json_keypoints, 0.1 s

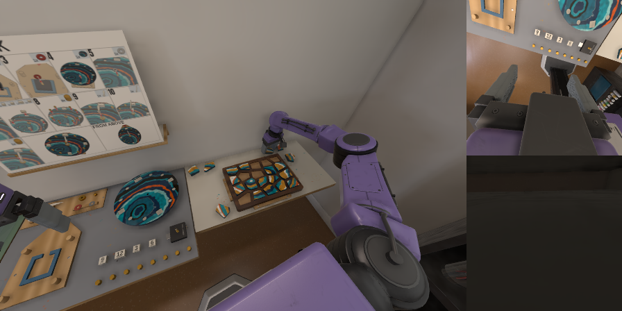R 603 -482 22, 12 1 -99, 6 -100 0, 59. L 373 276 312, 0 0 -100, 0 -100 0, 94. Base. Camera 123 -35 630, 62 -30 -73, -43 -90 0
{"right": {"points": [588.7, -483.5, 140.7, 600.9, -442.9, 21.6, 605.5, -522.1, 21.5]}, "left": {"points": [373.1, 275.5, 432.1, 373.1, 218.5, 312.0, 373.1, 332.5, 312.1]}, "base": [0.0, 0.0, 0.000]}

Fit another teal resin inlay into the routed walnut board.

{"right": {"points": [588.1, -483.2, 138.4, 600.4, -442.7, 19.3, 605.0, -521.9, 19.2]}, "left": {"points": [372.8, 275.7, 432.1, 372.9, 218.7, 312.0, 372.9, 332.7, 312.1]}, "base": [0.0, 0.0, 0.001]}
